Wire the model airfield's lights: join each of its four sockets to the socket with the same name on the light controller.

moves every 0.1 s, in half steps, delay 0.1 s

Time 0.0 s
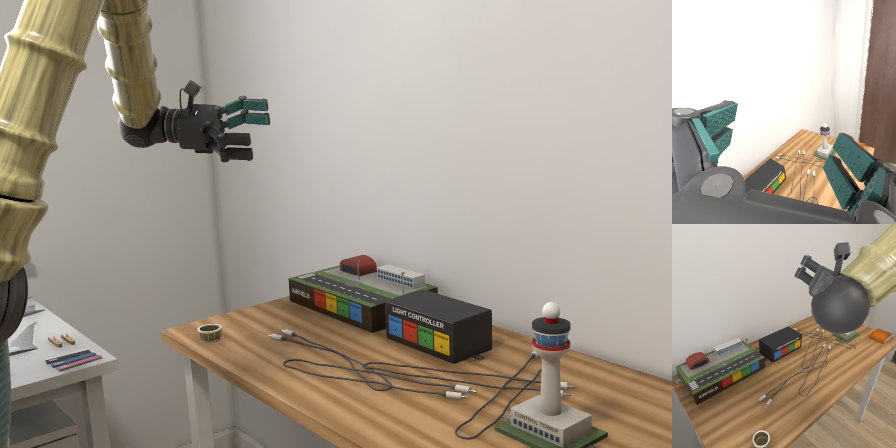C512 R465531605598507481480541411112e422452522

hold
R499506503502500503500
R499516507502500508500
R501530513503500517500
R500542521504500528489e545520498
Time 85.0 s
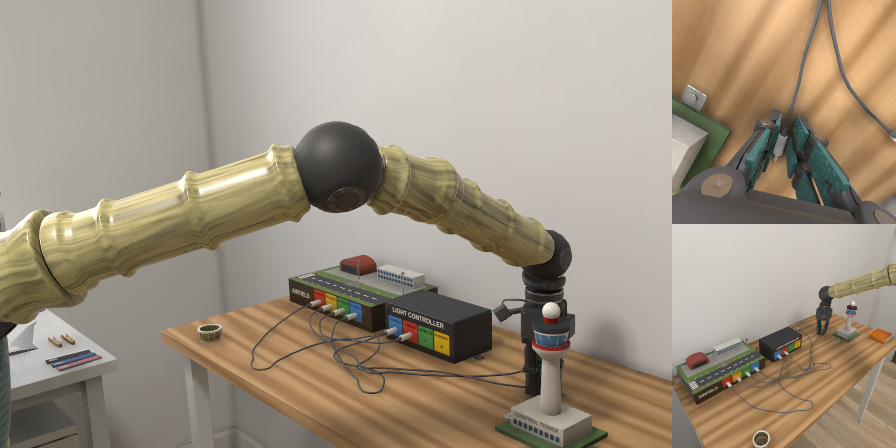C512 R584643564501600500557500582019e499534495

R498504501500500500491
R498504501501500502484
hold
hold
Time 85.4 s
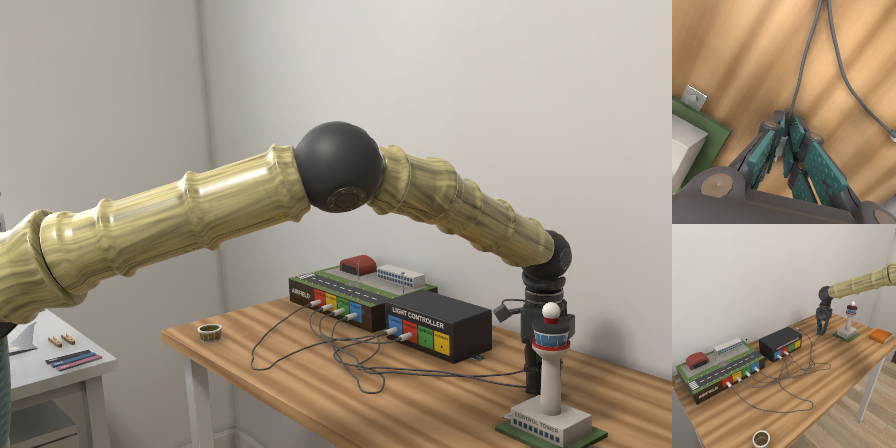C512 R584643564500600500557500582011e499534495

hold
R498496501
R498488501e500500491
R497472502500496500500e497492486
R491456505502490499500
R473448518502478499500
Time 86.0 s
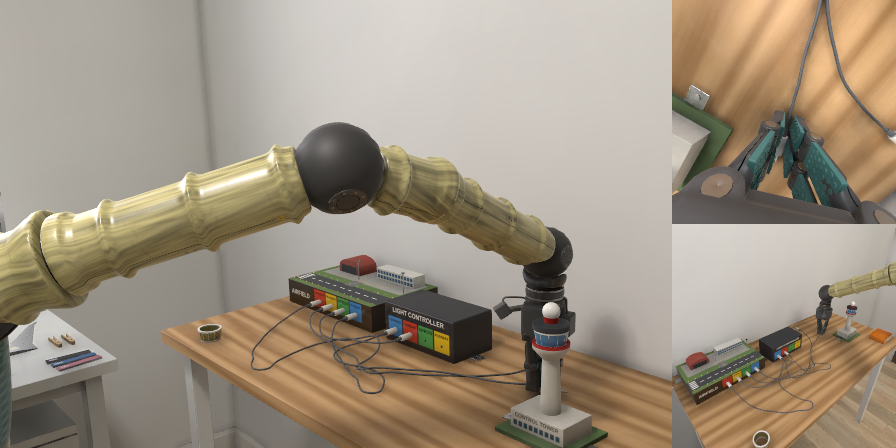C512 R583639564500600501554499584011e498532492

R454452528499464498500
R432464541499452498500
R415478553500448500500e491476489
R405490559500446500500e493482492
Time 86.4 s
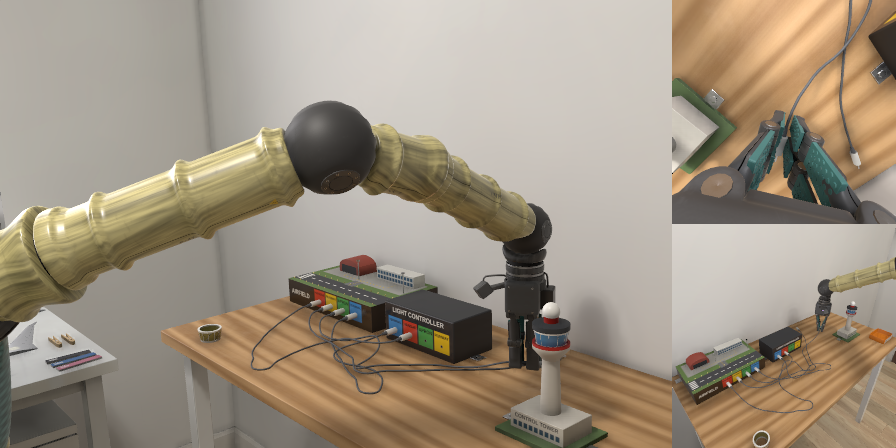C512 R570631573501600500525499597011e496525489

R398498563498444501500e494484501
R394498565501444502500
R393498566501444502500
R395498562501444502500e495484519
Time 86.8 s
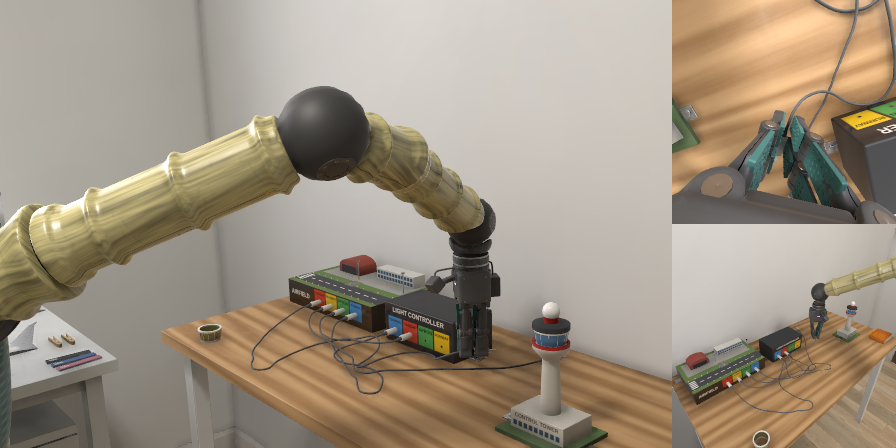C512 R548631586501600500483500599011e494521491

R401498561500446500500e496490521
R413500557500448500500e498494524
R421504552501452502500e500498528
R443514546501464502500e500500532
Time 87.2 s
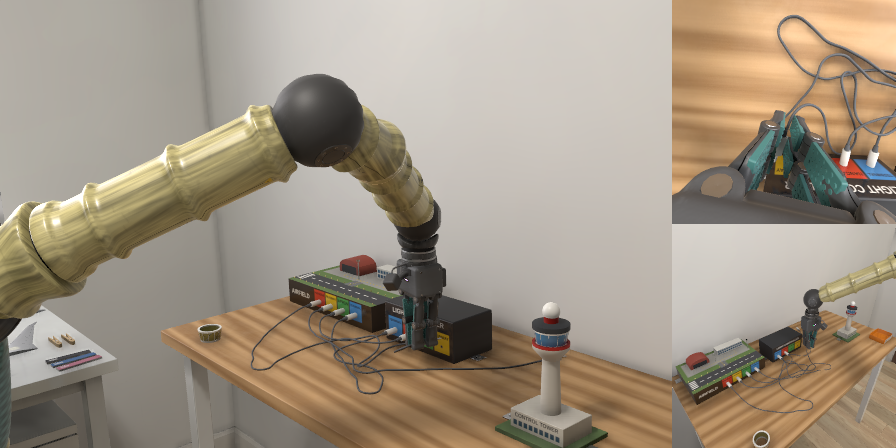C512 R530631597501600500451500587011e494519496

R465524540500478500500e503510537
R492528530500490500500
R510524522
R515516514
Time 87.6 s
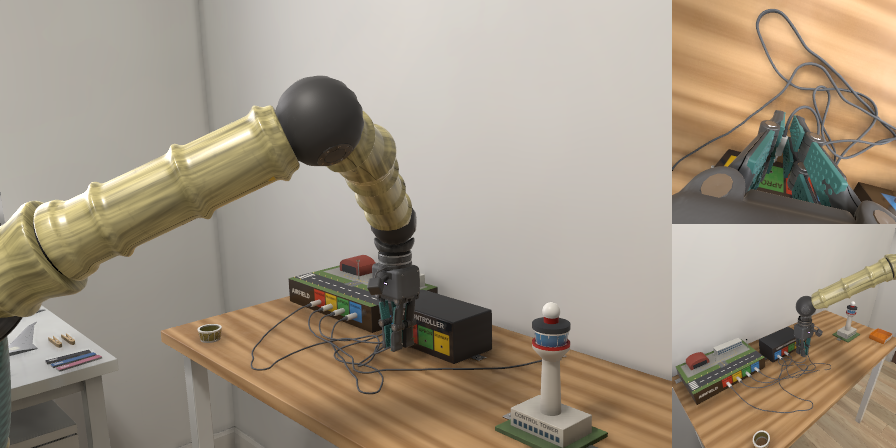C512 R525637605500600500438500579011e494521504

R512506509
hold
hold
R500500500
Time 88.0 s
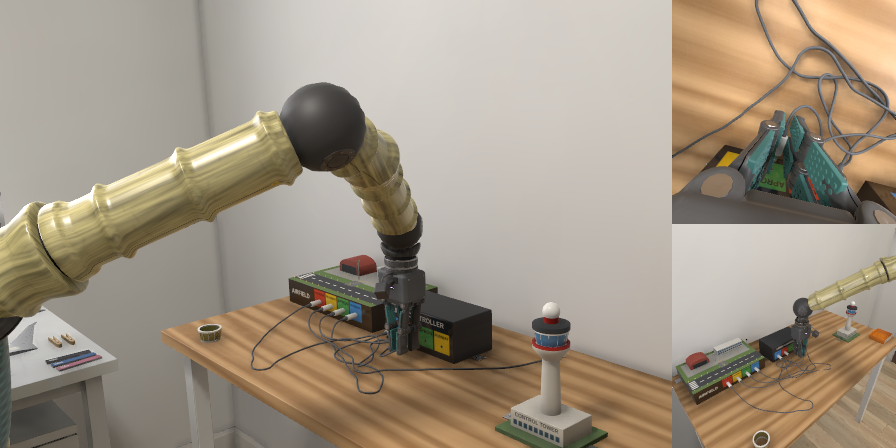C512 R527638607500600501439500579011e495522505

R500500500
hold
hold
hold
R499498498
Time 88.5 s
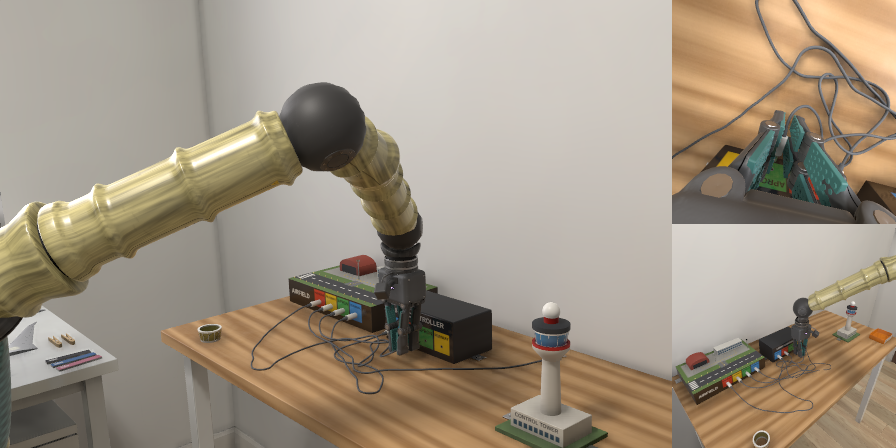C512 R527638607501600501439500579011e495522505

hold
hold
hold
R501500502
R505502504
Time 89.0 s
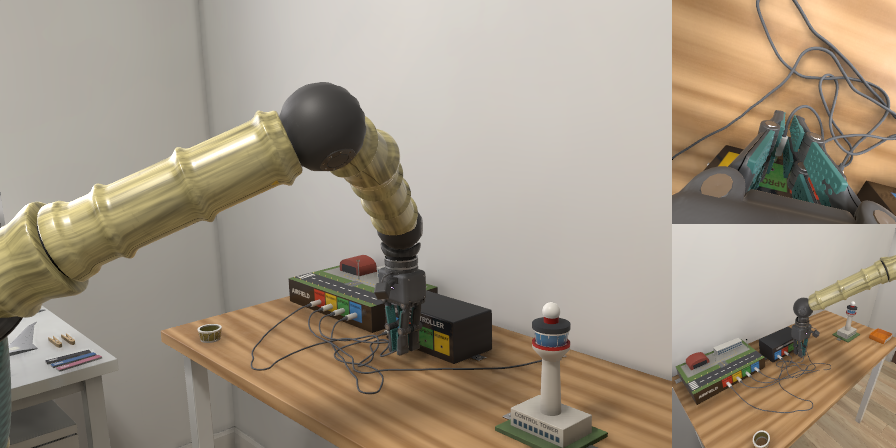C512 R527638606501600501439500579011e495522505

R507502508
R508500509
R508500507
R508500507500500500500
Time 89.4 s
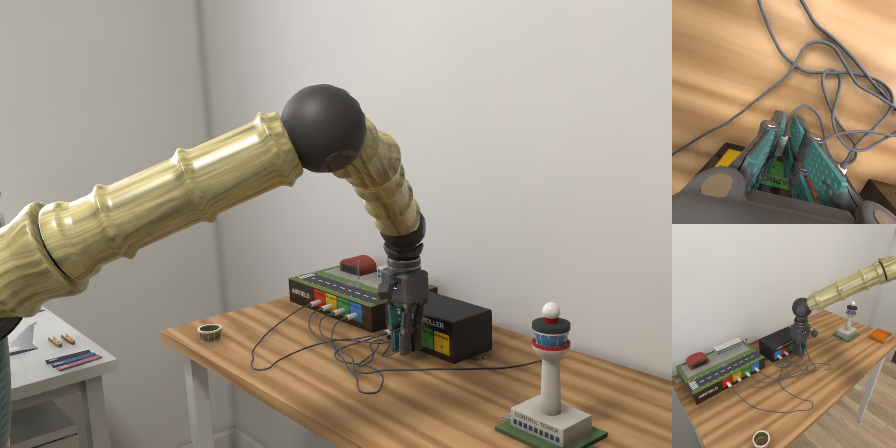C512 R529638608500600500439500579011e495523507

R508500507
R507498508
R506498506
R508500507
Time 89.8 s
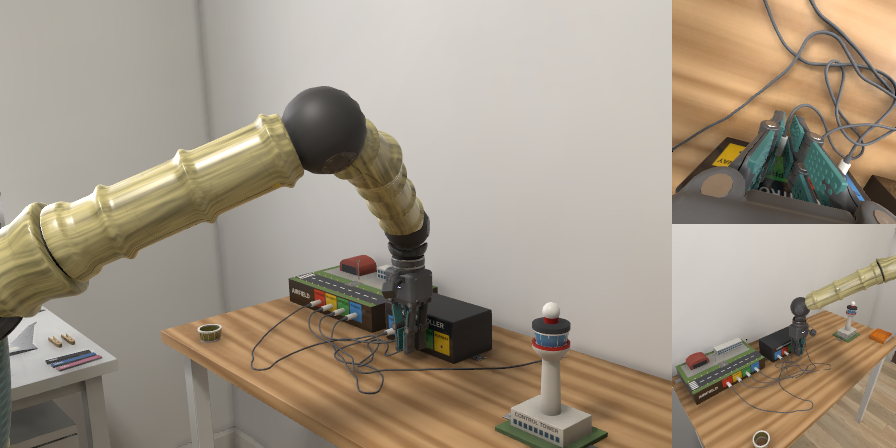C512 R531638609500600500439500579011e495524509

R508500507
R509500508
R509500508
R512500509
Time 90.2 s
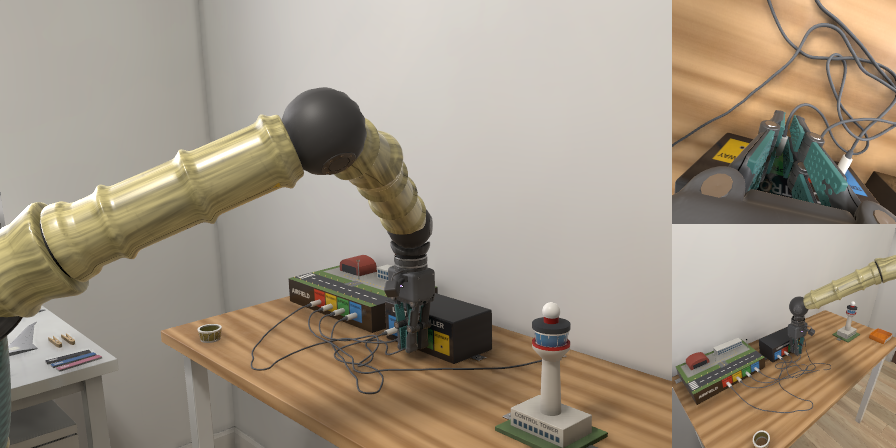C512 R532638610500600500439500579011e495524510

R513500511e503510505
R513500511
R515500510
R519500512
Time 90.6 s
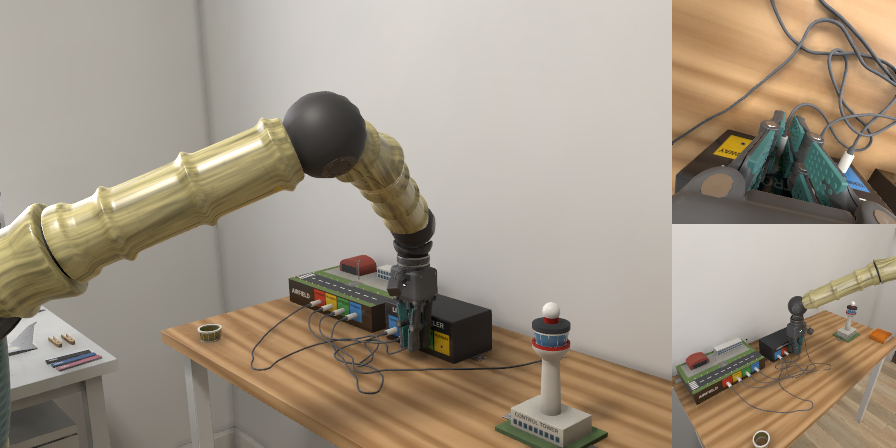C512 R533638611499600500439500579011e495526511

R501502502502500499500
hold
R500500500501500497500
hold
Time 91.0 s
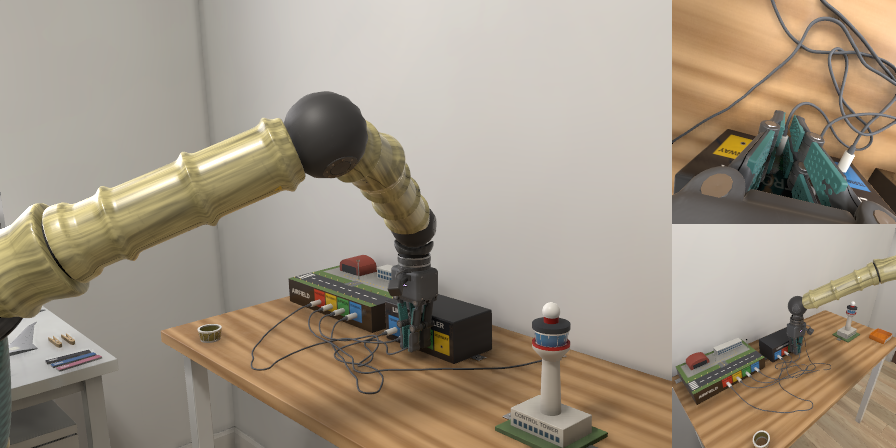C512 R533638611499600500439500579011e495525511

hold
hold
R498498501502500499500
R496498498
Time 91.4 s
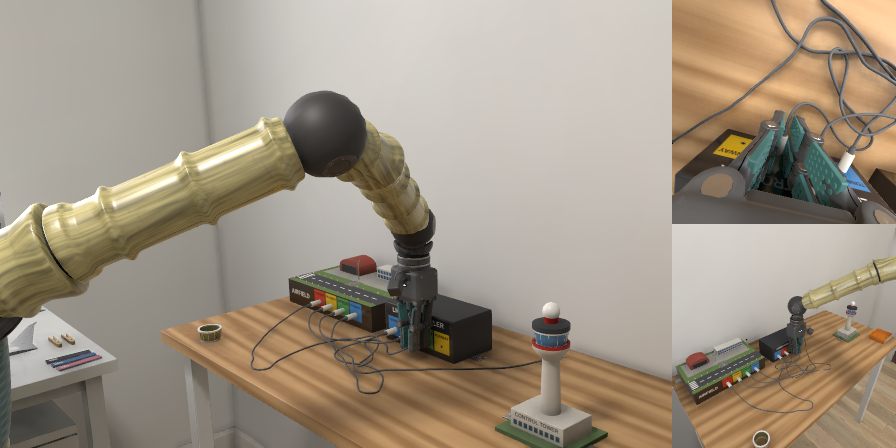C512 R533638611500600500439500579011e495525511

hold
hold
R498498501
hold
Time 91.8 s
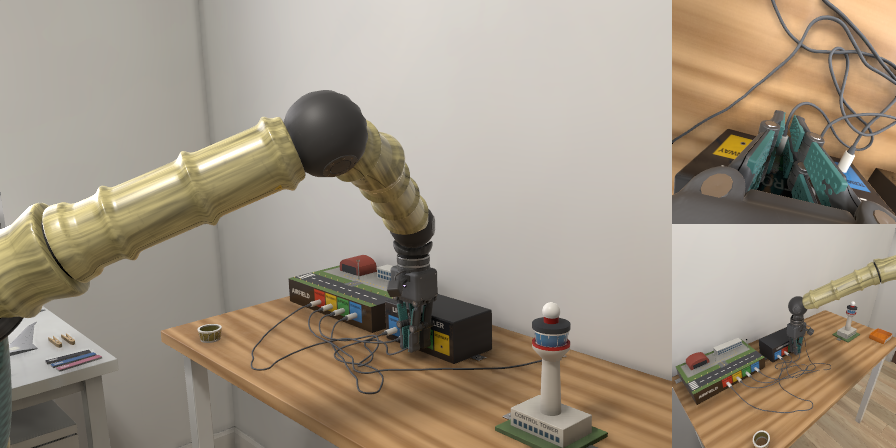C512 R533639611500600500439500579011e495525510

hold
hold
R497498499500500500513
hold
hold
